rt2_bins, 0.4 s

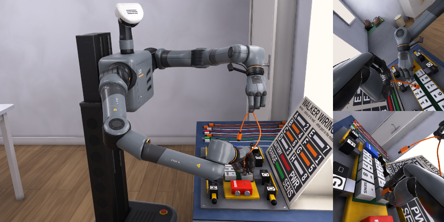R 594 -300 61, 32 27 -91, 26 90 36, 0, tips 14 39 122, 24 58 127, 6 50 124, -13 47 121. L 616 -217 258, 0 -1 -100, -18 98 -1, 0, tips 16 -40 108, 24 -50 109, 6 -45 64, -14 -42 56. Base. Camera 610 -1358 623, -26 92 -30, 97 26 -5

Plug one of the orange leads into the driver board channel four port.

0 128 128 128 128 128 128 243 126 117 131 129 139 131 128 133 130 128 130 128 128 128 128 128 128 128 255 128 128 128 128 128 128 128 128 128 128 128 128 128 128 128
